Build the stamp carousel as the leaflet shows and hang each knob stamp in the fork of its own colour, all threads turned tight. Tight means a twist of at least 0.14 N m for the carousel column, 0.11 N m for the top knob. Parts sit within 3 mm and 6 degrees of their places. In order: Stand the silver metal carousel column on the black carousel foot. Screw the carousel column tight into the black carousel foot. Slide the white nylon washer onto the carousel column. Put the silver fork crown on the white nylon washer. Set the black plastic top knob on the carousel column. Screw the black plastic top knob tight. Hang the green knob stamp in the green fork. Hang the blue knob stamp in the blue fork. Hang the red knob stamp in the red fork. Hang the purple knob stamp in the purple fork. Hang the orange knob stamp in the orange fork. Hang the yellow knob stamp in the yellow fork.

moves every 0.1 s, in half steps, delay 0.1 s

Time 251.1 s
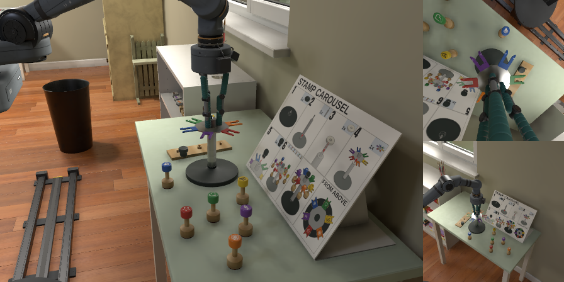C526 R499608504500600499400500501023e444513510

R500506500
R500506500
R500508500
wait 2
R500506500
hold
R500500500
hold
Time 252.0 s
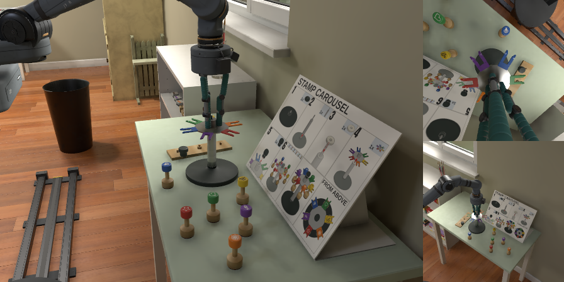C526 R499609504500600499400500501023e444513510

hold
hold
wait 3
R501502502500500500516
R501502502502500499500
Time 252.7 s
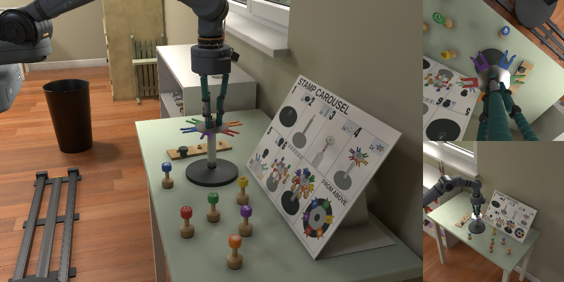C526 R499609504500600499400500501024e444513510

R500502500503500498500
R500500497503500498500
hold
R500500500
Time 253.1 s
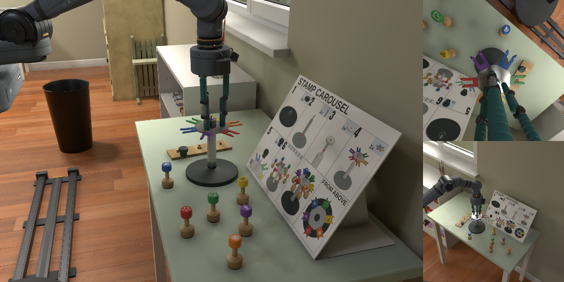C526 R499609504501600501400501501040e443513509

hold
R501498502
R500484500
R500466503500498500500
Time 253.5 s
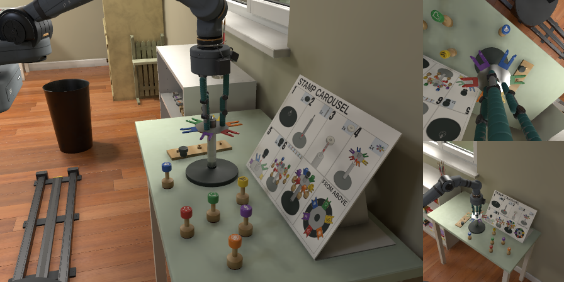C526 R499608504501600501400501501040e443512510

R495448516500486500500
R490440537500470500512
R483460567498446501500
R476488589498426501500
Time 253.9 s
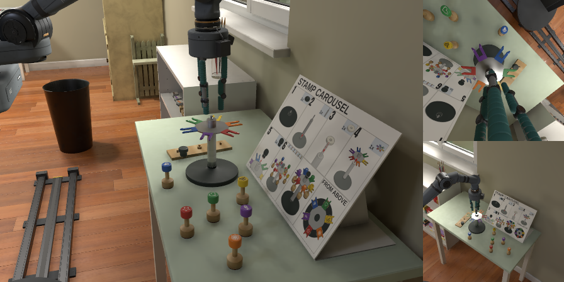C526 R498597509502600501401502485040e440507511

R472514590498416501500
R470530574498414501500
R465552551498414501500
R463570530500414503500
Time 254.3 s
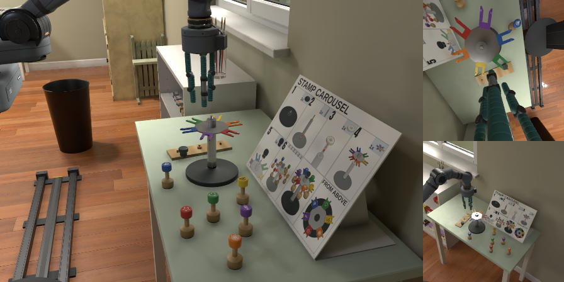C526 R492601527501600500429501430044e437503522

R459586512501414502500
R458594501500414500500
R458596496500416500500
R460588500500422500500
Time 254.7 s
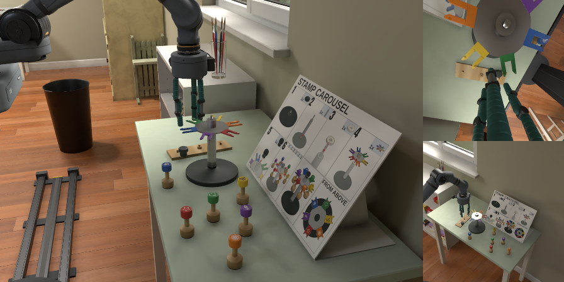C526 R481623529500600500493500400052e439507525

R472566499500442500500
R482542499500462500500
R490520500500482500500
hold
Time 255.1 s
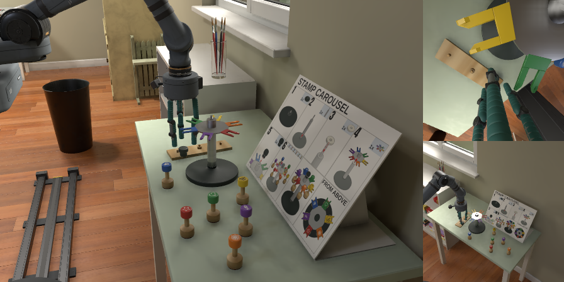C526 R477633529500600500525500403052e442511525

R500500500500500500500
hold
R500502497500500500492
R500514497
R501528494
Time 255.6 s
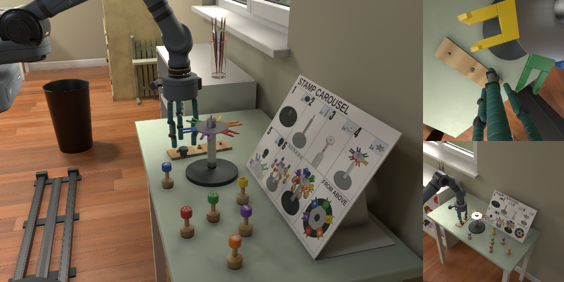C526 R477633529500600500525500403052e442511525

R502536496
R503534498
R503522500
hold
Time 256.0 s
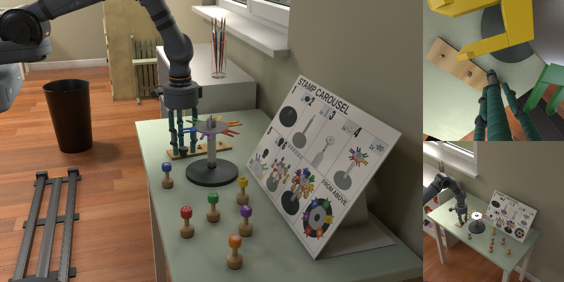C526 R477640528500600500525500403044e445516525

hold
hold
R497500500500500500483
hold
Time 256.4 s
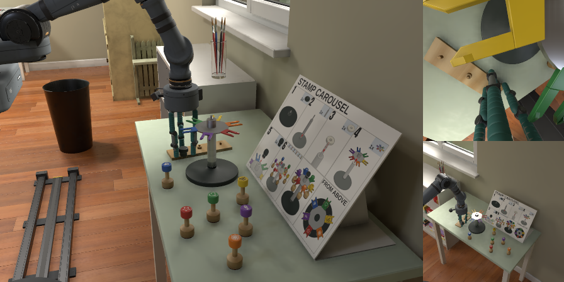C526 R477641528500600500525500403043e445517525

R500500500
hold
R500498500500500500471
R500486500
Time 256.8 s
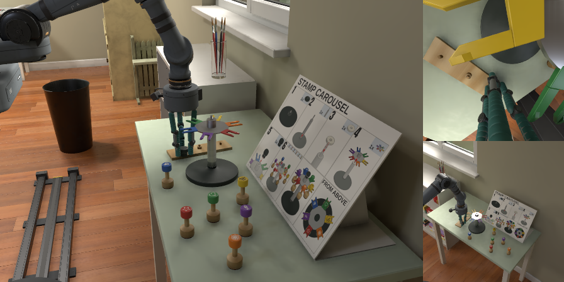C526 R477641528500600500525500403028e445517525

R500468500500498500500
R502442499500488500500
R502420496498472501500
R502406493500452503500
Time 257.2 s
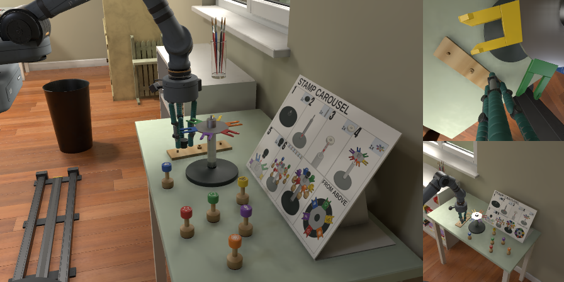C526 R477630528501600500535500406028e441508524

R505402494500438503500
R507402492498430501500
R510404490500426500500
R521414477501422502500
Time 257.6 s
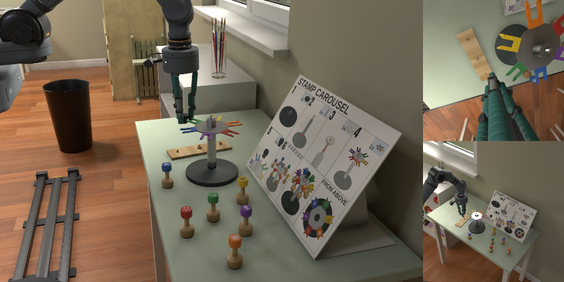C526 R479611527501600500570499429027e435499522

R534430462500420503500
R550456443500422503500
R560478433498424501500
R565494430500428500500
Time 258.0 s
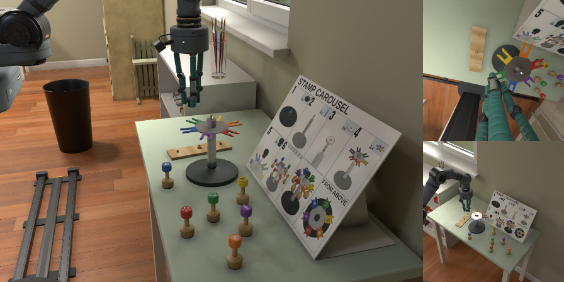C526 R488598516499600500599501486027e436498511

R560500433500436500500
R546500448500452500500
R529500469500470497500
R515500487500484497500
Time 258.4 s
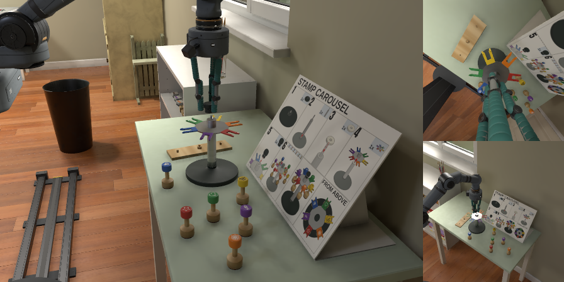C526 R498598505499600500597501522027e443505503

hold
hold
hold
hold
R497502500
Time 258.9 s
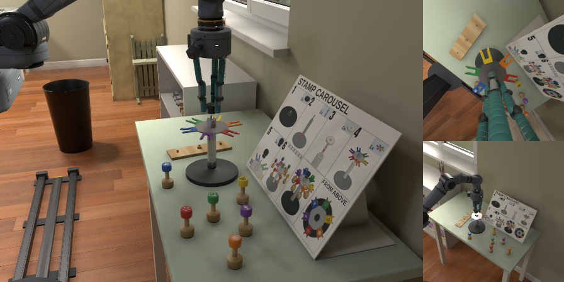C526 R499598504500600500597500525027e443505502

R497504500
R500508500
R502510499
R502508499
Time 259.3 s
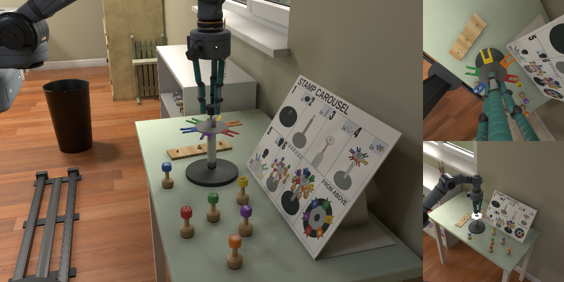C526 R499599504500600500597500525027e443505502

R500506500
R498504501
R498504501
R500506500
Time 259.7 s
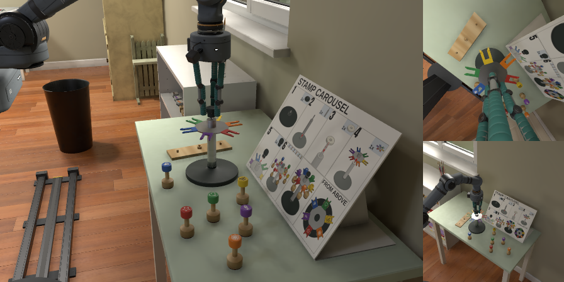C526 R499600504500600500597500525027e443506503

R500506500
R500504500
R500500500
hold
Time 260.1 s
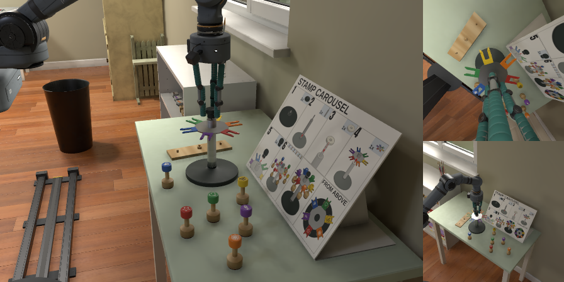C526 R499601504500600500597500525027e443506502

hold
hold
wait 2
R501500502500544500500
R501500502500590500500
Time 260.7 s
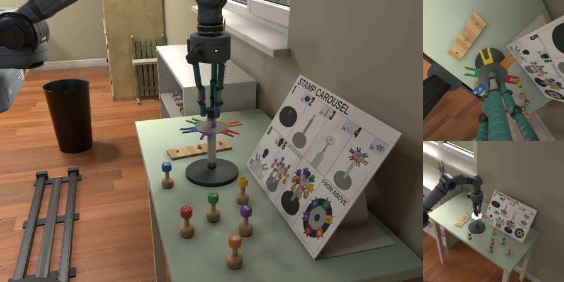C526 R499601504500600500598500521027e443506502

R501500502499608498500
R501500502499608498500
R500500500500608500500
R500500500500608500500
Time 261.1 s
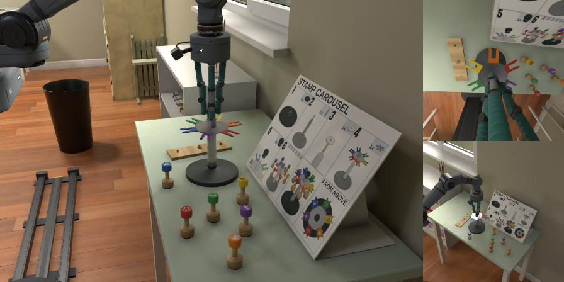C526 R499601504500600500578500437027e443506505

R500500500500610500500
R500500500500610500500
R500500500500608500500
R500500500500604500500
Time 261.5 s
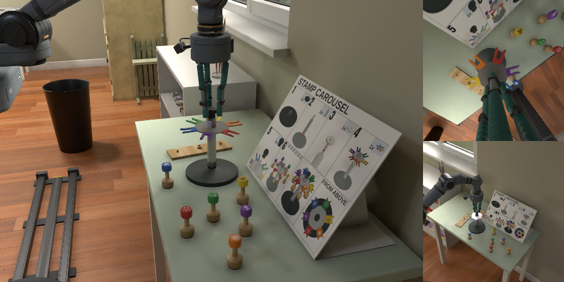C526 R499601504500600500518500402027e443507506

R500500500499578498500
R500500500500552500500
R500500500500538500500
R500500500499536498500
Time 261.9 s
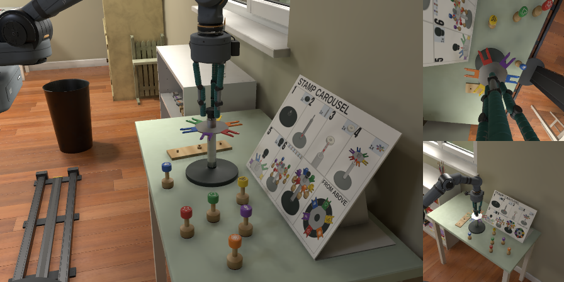C526 R499601504499600500466500406027e443508507

R500500500499536498500
R500500500500540500500
R500500500499566498500
R500500500499594498500
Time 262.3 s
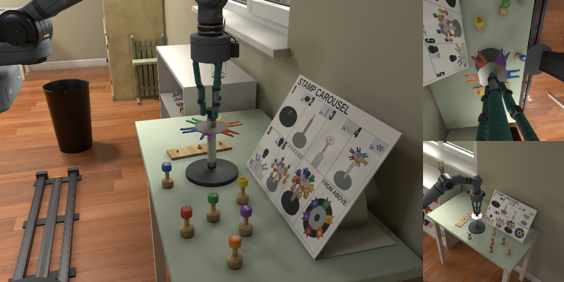C526 R499601504500600500439500421027e443508508

R500500500499606498500
R500500500499608498500
R500500500499608498500
R500500500499608498500
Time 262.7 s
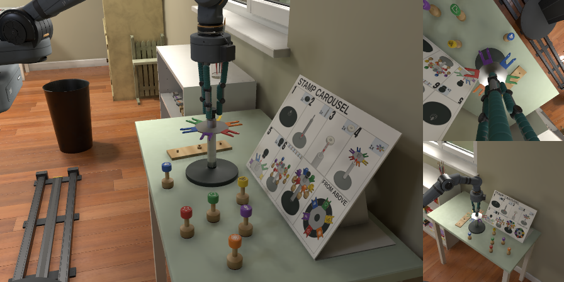C526 R499601504500600500401500487027e442510509

R500500500499610498500e495516514
R500500500499604498500
R500500500499578498500
R500500500499552498500
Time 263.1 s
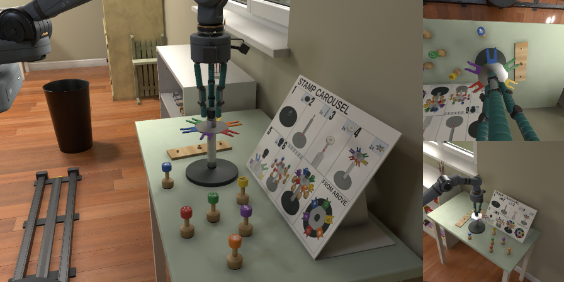C526 R499601504500600500420499560027e442513511

R500500500499540498500
R500500500499536498500
R500500500499534498500
R500500500499540498500
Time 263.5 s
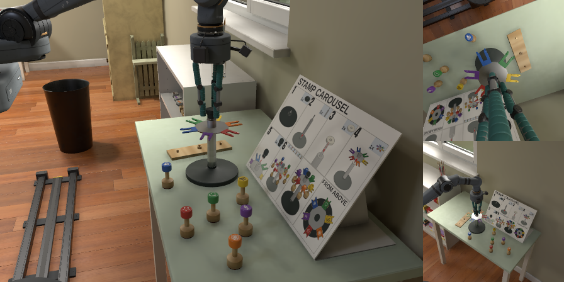C526 R499601504500600500444500583027e442514512

R500500500499566498500
R500500500499592498500
R500500500499606498500
R500500500499602498500
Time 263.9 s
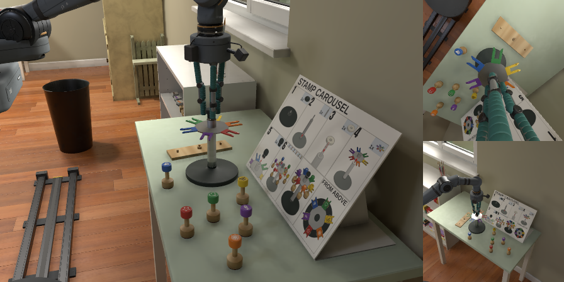C526 R499601504500600500493500600027e441515512

R500500500499564498500
hold
hold
hold
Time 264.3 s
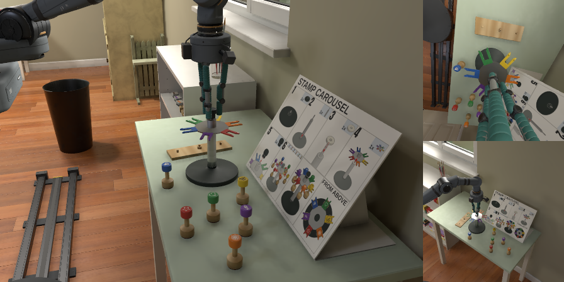C526 R499601504500600500531500595027e441517513

R500500500500496500510
R501500502500484500500
R503500500499446498500
R502500499499410498500
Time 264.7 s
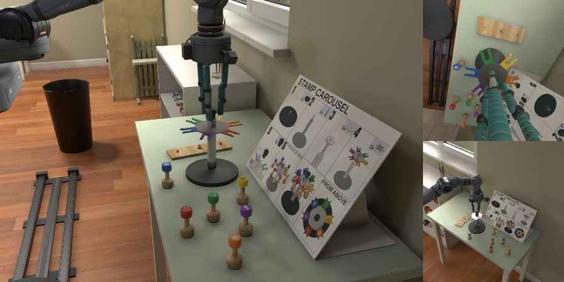C526 R499601504500600500513500599038e441516513

R500500500498394501500
R500500500498390501500
R502500499500390500500
R500498500500390500500
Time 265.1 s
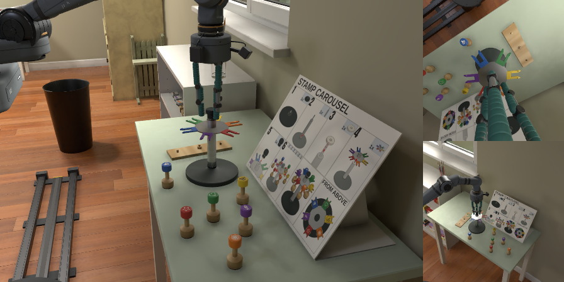C526 R499601504499600500446500584038e442514512

R500500500500390500500
R500500500501390502500
R500500500501392502500
R500500500500392500500e500494497
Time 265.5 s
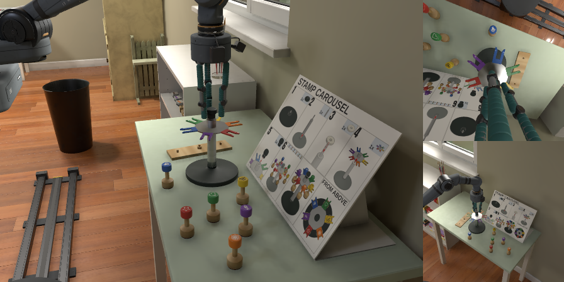C526 R499601504499600500402500517038e442511510

R500500500500390500500
R498500501500390500500
R500500500500392500500
R502500499501390502500
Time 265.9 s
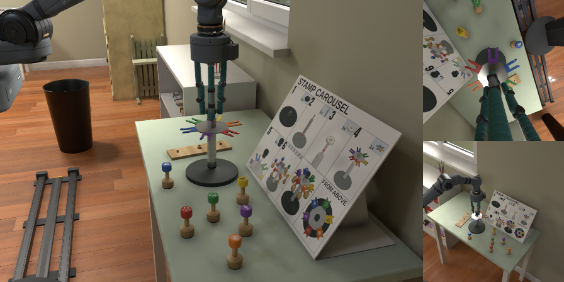C526 R499601504500600500420500440038e442509509

R500500500501390502500
R500500500500390500500
R500500500500390500500
R500500500498392501500
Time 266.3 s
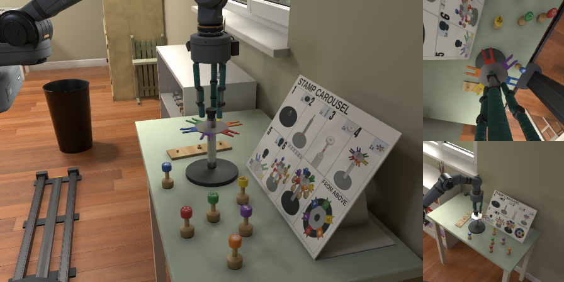C526 R499601504500600500499500400038e443507507

R500500500498392501500
R500500500501396502500
R500500500501420502500
R500500497500448500500
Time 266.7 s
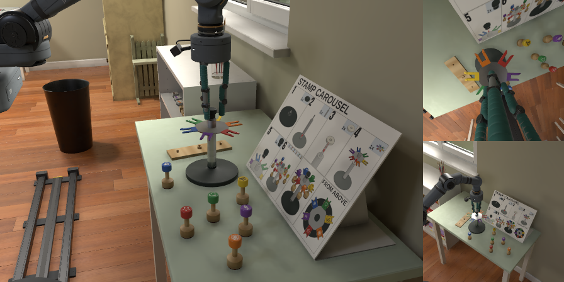C526 R499601504500600500562500421038e443507505

R500500500500462500500
R500500500500464500500
R500500500500464500500
R500500500500460500500
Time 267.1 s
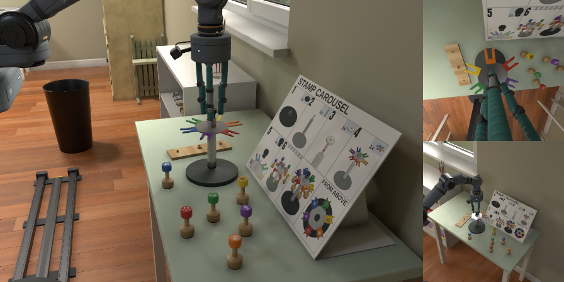C526 R499601504500600500582500443038e443506504

R498500501500434500500
R500500500500408500500
R500500500501394502500
R502500499500390503500
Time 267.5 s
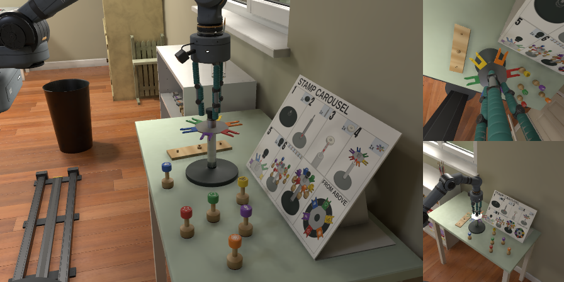C526 R499601504500600500600500495038e443506503

R500500500498390501500
R500500500500398500487
R500500500500434500500
R500500500500472500500
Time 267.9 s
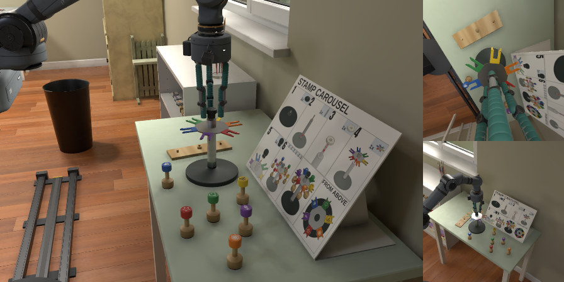C526 R499601504500600500576501565034e444506501

R501500502500492500500
R501500502500496500500
R501500502502496499500
R501500502502504499500
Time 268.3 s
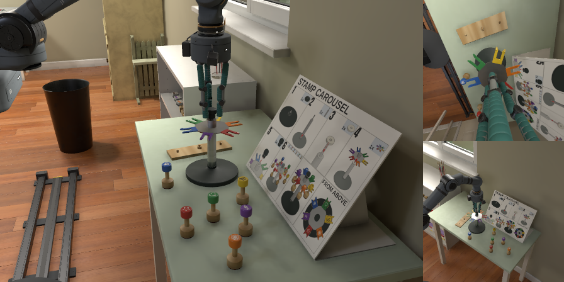C526 R499601504499600500570501571028e444506501

R501500502500544500500
R501500502500588500500
R501500502500608500500
R501500502502612499500
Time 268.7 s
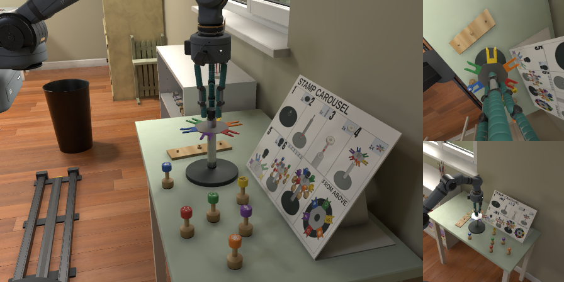C526 R499601504499600500593501536028e444506501

R501500502502612499500
R501500502500612500500
R501500502499612498500
R501500502499612498500
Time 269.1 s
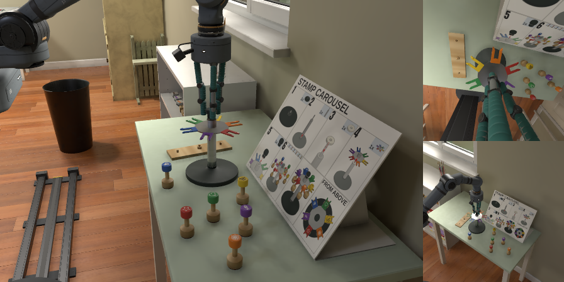C526 R499601504499600500589501455028e444506503

R501500502500612500500e497506517
R501500502500612497500
R501500502499612498500
R501500502500610500500
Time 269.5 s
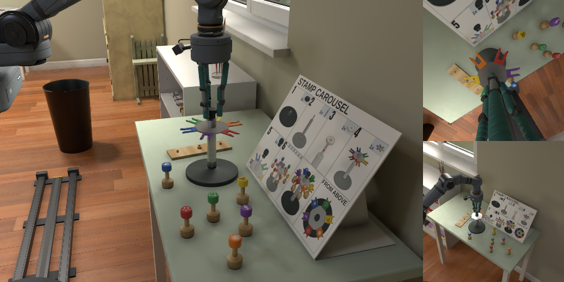C526 R499601504499600500517500401028e443507506

R501500502502612499500
R501500502499612498500
R501500502499612498500
R500500500502612499500
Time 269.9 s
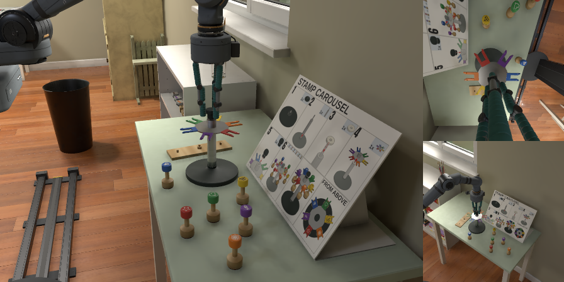C526 R499601504499600500438499421028e443509508

R500500500502612499500
R501500502499612498500
R501500502499610498500
R500500500499610498500
